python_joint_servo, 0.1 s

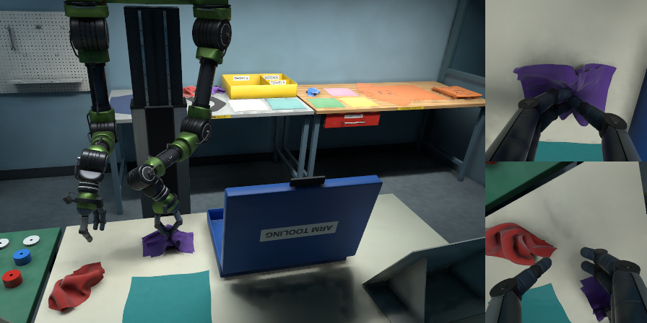R joints -2 -4 106 -15 -64 -157, 502 -233 117, 0 0 -100, -94 33 0, 43, tips 0 -30 145, 12 30 147, -12 30 147. L joints -38 15 73 -35 -108 -63, 463 2 58, 0 0 -100, 9 100 0, 0, tips 0 11 144, 12 -1 145, -12 1 144. Torso joints 743. Base. Camera 1541 12 864, -87 21 -44, 22 98 3
right.servo_j([-0.030, -0.072, 1.848, -0.254, -1.124, -2.744])
right.gripper.move(0.043)
right.move_thumb(0.000, -0.030, 0.145)
right.move_index(0.012, 0.030, 0.147)
right.move_middle(-0.012, 0.030, 0.147)
left.servo_j([-0.658, 0.255, 1.280, -0.609, -1.890, -1.092])
left.gripper.move(0.000)
left.move_thumb(0.000, 0.011, 0.144)
left.move_index(0.012, -0.001, 0.145)
left.move_middle(-0.012, 0.001, 0.144)
torso.move(0.743)
base.move(0.000, 0.000, 0.000)

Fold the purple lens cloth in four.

right.gripper.move(0.044)
right.move_thumb(0.000, -0.031, 0.145)
right.move_middle(-0.012, 0.030, 0.146)
left.servo_j([-0.659, 0.247, 1.315, -0.619, -1.902, -1.125])
left.move_thumb(0.000, -0.016, 0.127)
left.move_index(0.012, 0.019, 0.133)
left.move_middle(-0.012, 0.019, 0.133)
